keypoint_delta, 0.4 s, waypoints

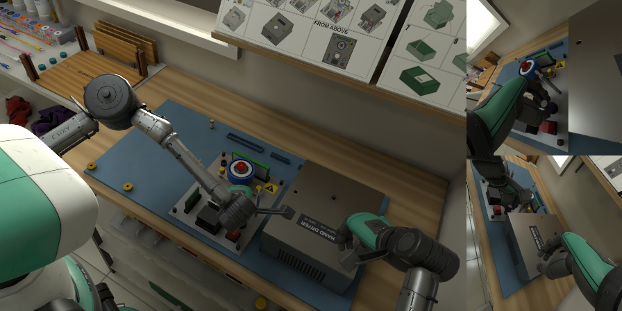R 258 642 319, 1 100 0, -17 0 99, 11, tips 15 34 125, 24 60 126, 6 60 125, -10 40 66, -21 39 59. L 52 757 469, 3 100 3, -2 3 -100, 12, tips 15 -33 123, 24 -61 125, 6 -60 125, -10 -43 56, -22 -42 51. Base. Camera 811, 3 75 66, 100 -4 0

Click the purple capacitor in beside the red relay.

R501501501501500496500500505t500499499i500501500m500500500r500500499l500500500 L501511500498499510497500486t504472489i497515494m500514494r500500500l501500500 B500500500
